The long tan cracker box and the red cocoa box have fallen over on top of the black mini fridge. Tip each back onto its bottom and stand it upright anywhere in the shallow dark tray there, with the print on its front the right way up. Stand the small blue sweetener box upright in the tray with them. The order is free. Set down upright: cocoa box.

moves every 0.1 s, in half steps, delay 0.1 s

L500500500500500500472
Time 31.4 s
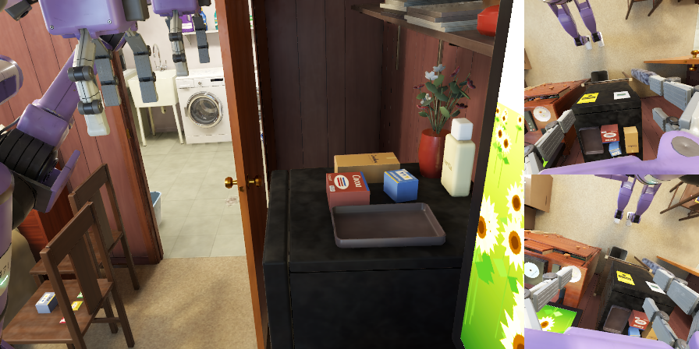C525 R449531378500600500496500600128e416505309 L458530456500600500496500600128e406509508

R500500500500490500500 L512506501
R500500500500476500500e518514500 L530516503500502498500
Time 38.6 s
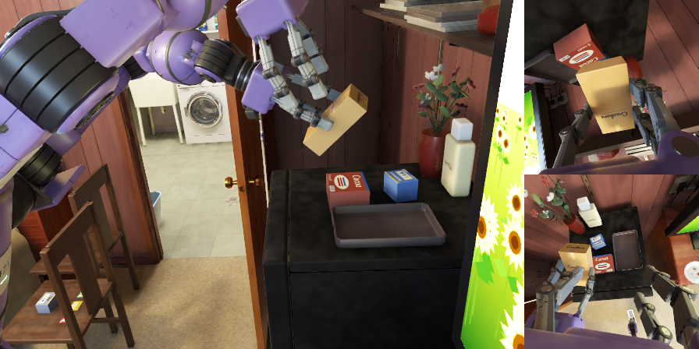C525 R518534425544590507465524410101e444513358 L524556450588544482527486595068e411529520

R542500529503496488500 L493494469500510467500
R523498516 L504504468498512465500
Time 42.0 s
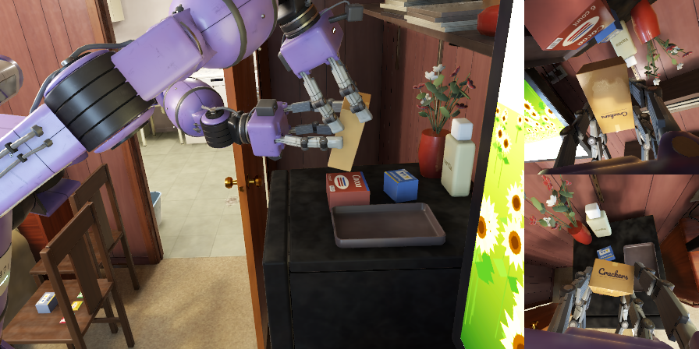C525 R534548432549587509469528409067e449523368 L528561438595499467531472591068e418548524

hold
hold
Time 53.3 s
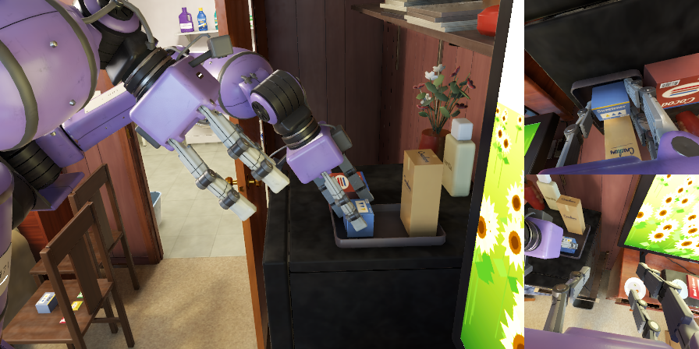C525 R493550368565576496493500400080e419521296 L531591412550587497506500600058e447535479

L500500500500500500513
hold
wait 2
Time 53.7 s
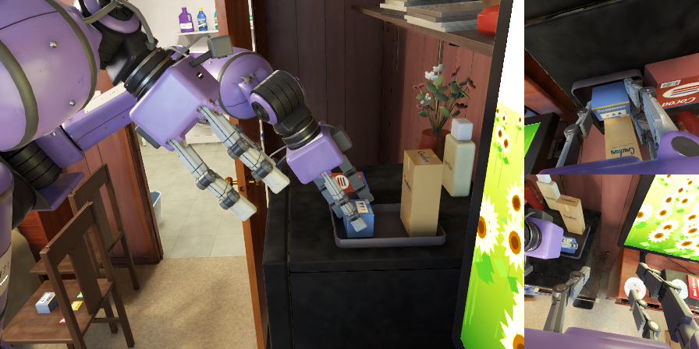C525 R493550368565576496493500400080e419521296 L531591412550587497506500600058e447535479

hold
hold
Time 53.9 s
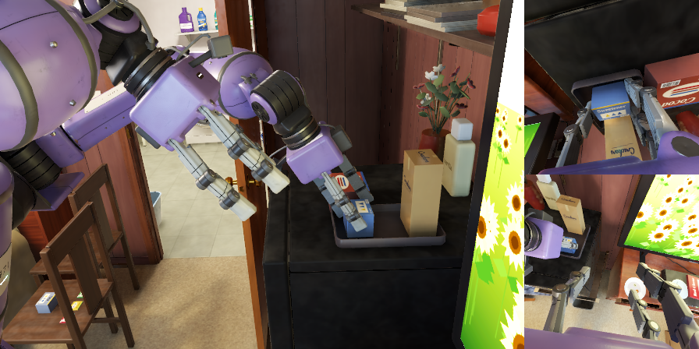C525 R493551368565576496493500400080e419521296 L531591412550587497506500600064e447535479

hold
L494490501
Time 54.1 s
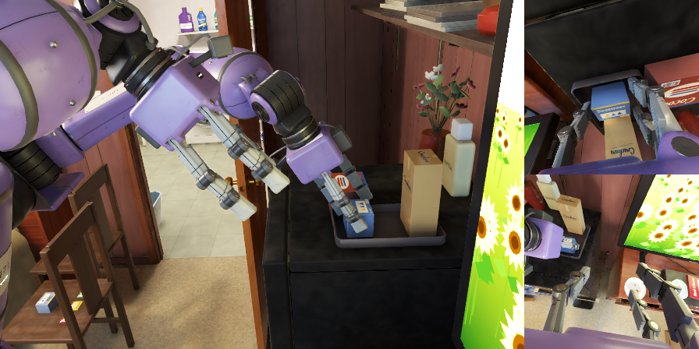C525 R493550368565576496493500400080e419521296 L531591412550587497506500600072e447535479

L487476501
L479462501
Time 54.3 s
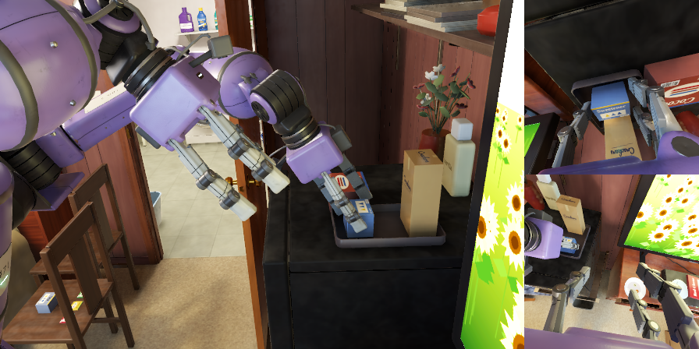C525 R493551368565576496493500400080e419521296 L531590412550587497506500600072e447534479

L472454505e481470512
L467444519
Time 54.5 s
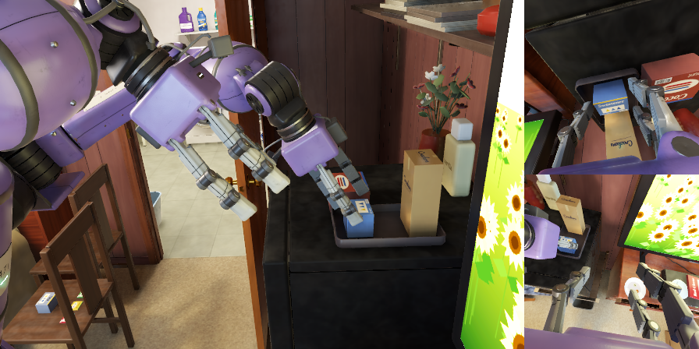C525 R493551368565576496493500400080e419521296 L529586412550587497506500600072e446533480

L464440537
L476462566
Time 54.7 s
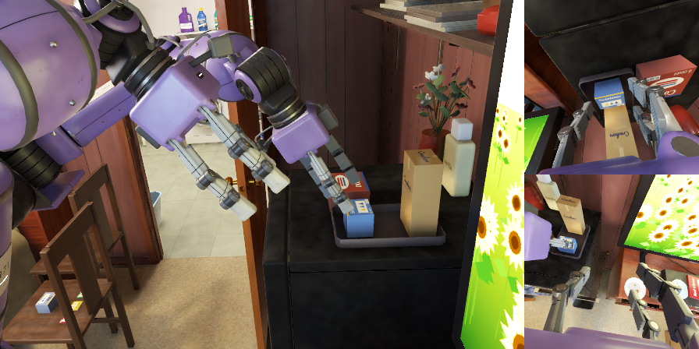C525 R493550368565576496493500400080e419521296 L525580414550586497506500600072e443529483

L488490590500500502540
L496510594500500502540e465510566
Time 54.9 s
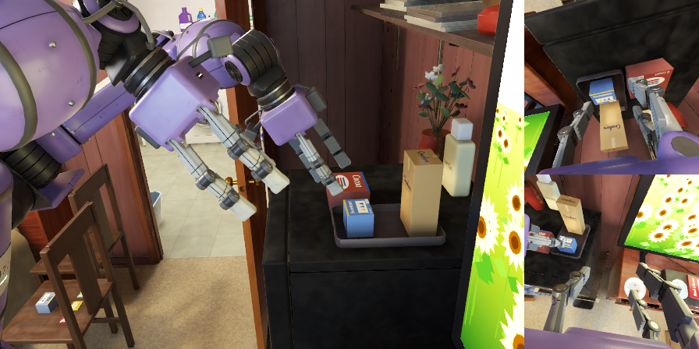C525 R493550368565576496493500400080e419521296 L522575420550586497506500600072e439527489

L497514582500500500540e468510556
L495514561500500500540e473508543
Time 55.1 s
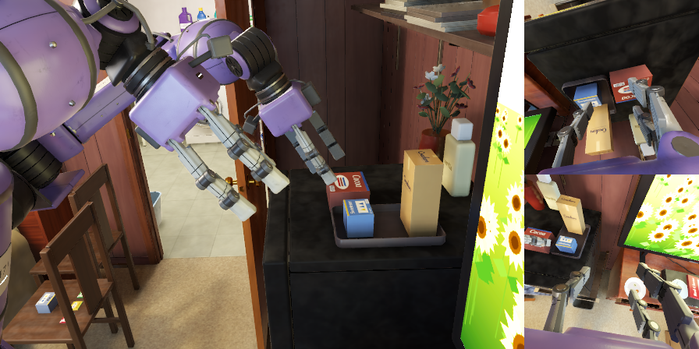C525 R493551368565576496493500400080e419521296 L521576431550587497506500600072e435528496

L496512542500500500540
L497508520502500500536
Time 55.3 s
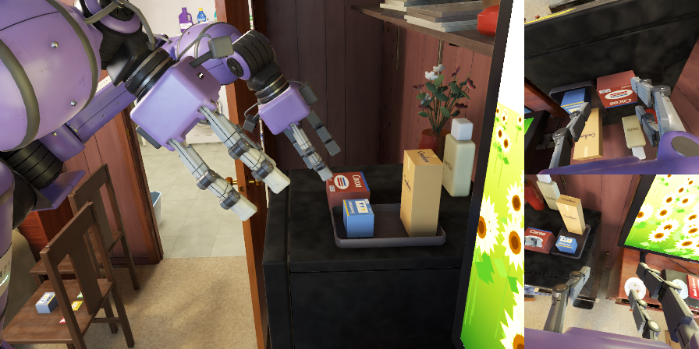C525 R493551368565576496493500400080e419521296 L521577438550587496507500600088e432530502

L501504506
L500500500500498500500
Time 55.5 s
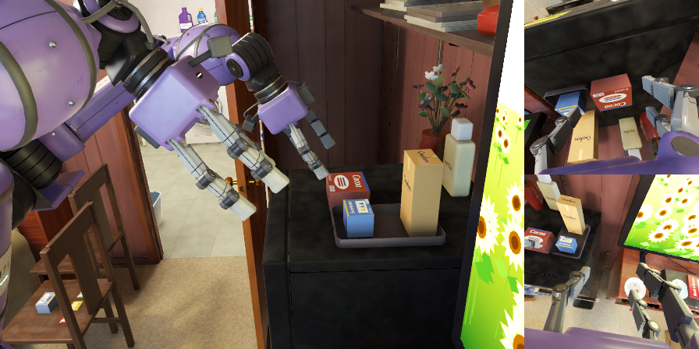C525 R493550368565576496493500400080e419521296 L520578441550586497507500600111e431530503

hold
L500498500500500500500
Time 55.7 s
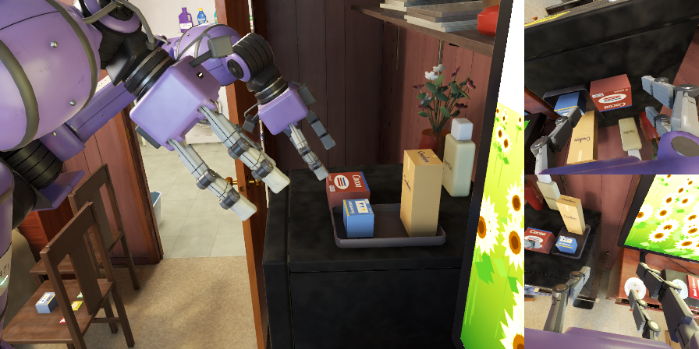C525 R493551368565576496493500400080e419521296 L520579441550587497506500600113e431530503

hold
hold
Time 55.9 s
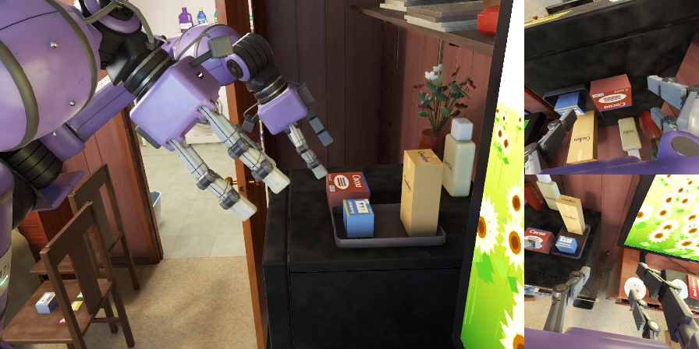C525 R493550368565576496493500400080e419521296 L520578441550587497506500600124e431530503

hold
L511520498
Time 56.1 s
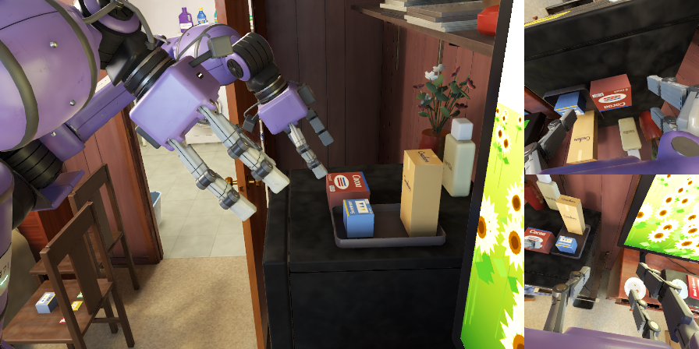C525 R493550368565576496493500400080e419521296 L520578441550587497506500600124e431530503

L523540497
L527548498
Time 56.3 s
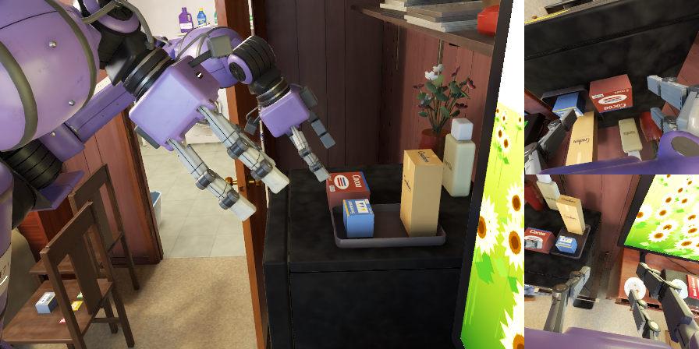C525 R493550368565576496493500400080e419521296 L522581441550587497506500600124e432531503

L525544498
L521534499
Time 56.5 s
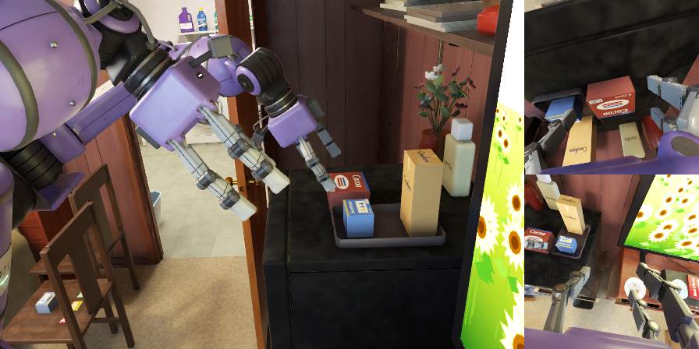C525 R493551368565576496493500400080e419521296 L525586441550587497506500600124e434533502

L515524499
L508518500
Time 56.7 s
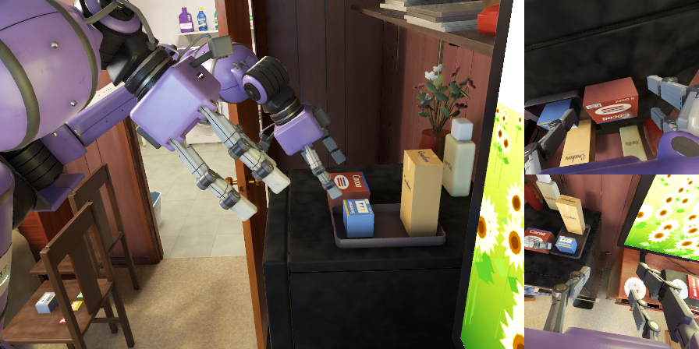C525 R493551368565576496493500400080e419521296 L527590441550587497506500600124e436535501

L508516500
hold
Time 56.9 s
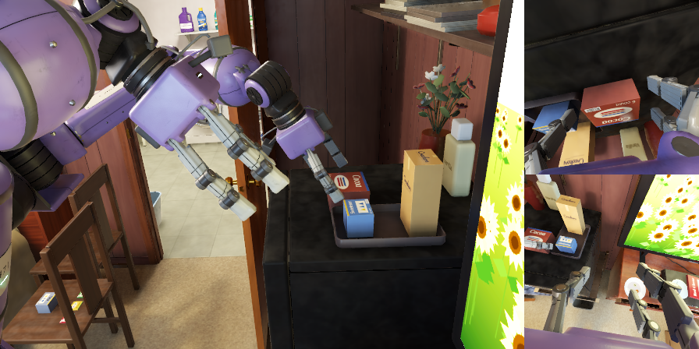C525 R493550368565576496493500400080e419521296 L528592440550587497506500600124e436536501

hold
L498500500500500500464
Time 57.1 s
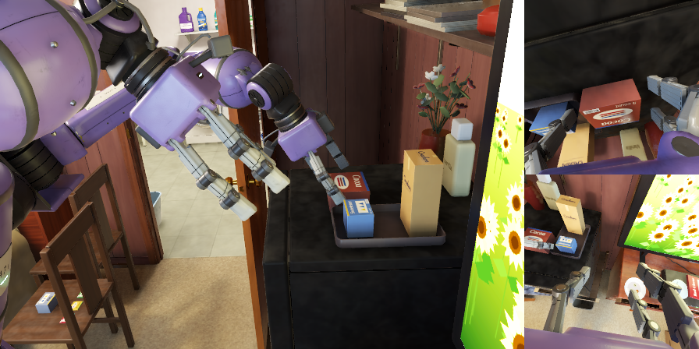C525 R493551368565576496493500400080e419521296 L529593441550587497506500600124e437537501

hold
L500500500
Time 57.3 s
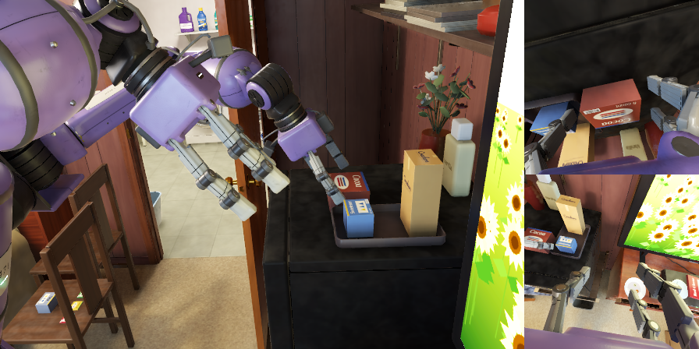C525 R493550368565576496493500400080e419521296 L528593440550587497506500600124e437537501

hold
hold
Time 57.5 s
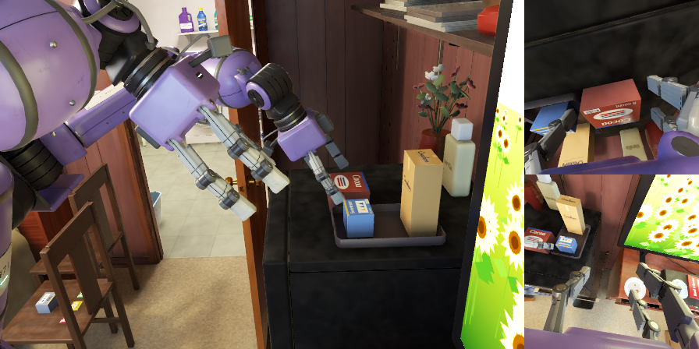C525 R493550368565576496493500400080e419521296 L529592441550587497506500600123e437537501

hold
hold
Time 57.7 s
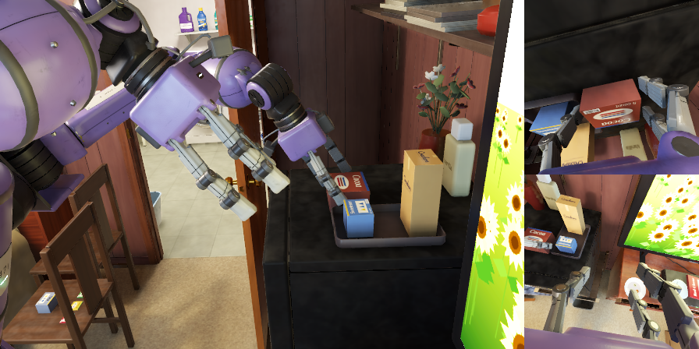C525 R493551368565576496493500400080e419521296 L529593440550587497506500600093e437537501

hold
hold
hold
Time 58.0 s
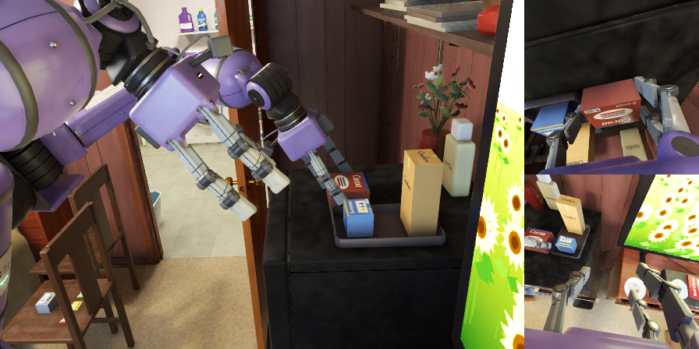C525 R493550368565576496493500400080e419521296 L529592440550587497506500600091e437537501

R509498515505502505540 L500488502501502496500
R519498531510504511540 L500474500502504492500
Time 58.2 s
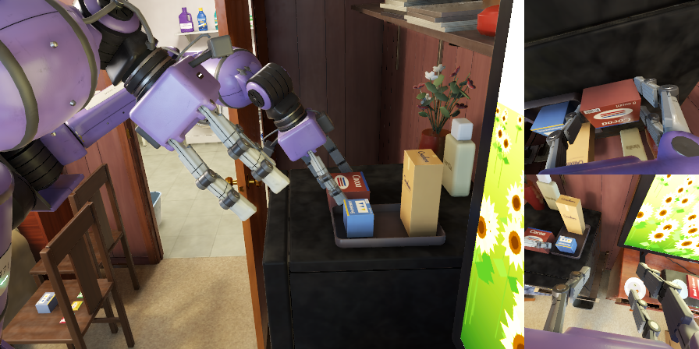C525 R493550368564577496493501400080e419521296 L529592441550586497506500600091e437537501

R529496550515504516540 L500462500501506486500e483482510
R534496562520506519540 L500458500502508482500
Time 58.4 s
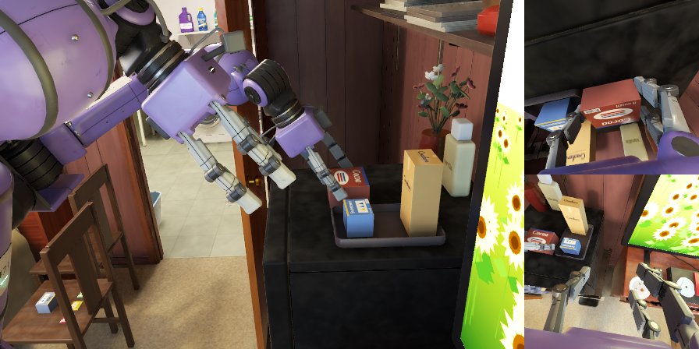C525 R496550373560580499491505401080e422520299 L529589440553585497508499600091e436536501

R539494569521506522540e543486560 L497460497503512478500
R540494572521506522539 L495466495505514472500
